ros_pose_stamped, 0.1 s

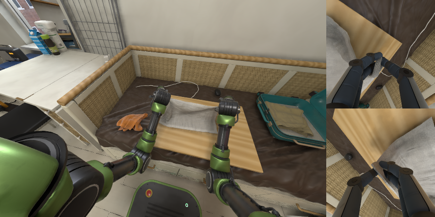R 686 -232 167, 48 -2 -88, -78 44 -44, 0, tips 0 -6 146, 12 5 146, -12 6 147. L 685 160 167, 48 1 -88, 79 43 44, 0, tips 0 4 146, 12 -4 147, -12 -5 147. Base. Head 14 48. Camera 110 19 719, 65 16 -74, 24 -97 0
right_pose: {position: {x: 0.6858, y: -0.2319, z: 0.1669}, orientation: {x: -0.510, y: 0.823, z: -0.138, w: 0.207}}
right_gripper: {position: 0.0000}
right_thumb: {thumb_x: 0.0000, thumb_y: -0.0057, thumb_z: 0.1458}
right_index: {index_x: 0.0115, index_y: 0.0046, index_z: 0.1463}
right_middle: {middle_x: -0.0115, middle_y: 0.0055, middle_z: 0.1474}
left_pose: {position: {x: 0.6847, y: 0.1596, z: 0.1674}, orientation: {x: 0.516, y: 0.820, z: 0.139, w: 0.207}}
left_gripper: {position: 0.0000}
left_thumb: {thumb_x: 0.0000, thumb_y: 0.0044, thumb_z: 0.1455}
left_index: {index_x: 0.0115, index_y: -0.0043, index_z: 0.1469}
left_middle: {middle_x: -0.0115, middle_y: -0.0052, middle_z: 0.1465}
base: {forward: 0.0000, left: 0.0000, turn_left: 0.000}
head: {pan: 0.243, tilt: 0.836}

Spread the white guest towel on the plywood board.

right_pose: {position: {x: 0.7216, y: -0.2317, z: 0.1429}, orientation: {x: -0.515, y: 0.820, z: -0.145, w: 0.204}}
right_thumb: {thumb_x: 0.0000, thumb_y: 0.0243, thumb_z: 0.1259}
right_index: {index_x: 0.0115, index_y: -0.0170, index_z: 0.1337}
right_middle: {middle_x: -0.0115, middle_y: -0.0205, middle_z: 0.1328}
left_pose: {position: {x: 0.7204, y: 0.1599, z: 0.1424}, orientation: {x: 0.519, y: 0.818, z: 0.140, w: 0.205}}
left_thumb: {thumb_x: 0.0000, thumb_y: -0.0254, thumb_z: 0.1257}
left_index: {index_x: 0.0115, index_y: 0.0191, index_z: 0.1331}
left_middle: {middle_x: -0.0115, middle_y: 0.0178, middle_z: 0.1336}
base: {forward: 0.0001, left: -0.0001, turn_left: 0.000}
head: {pan: 0.241, tilt: 0.837}
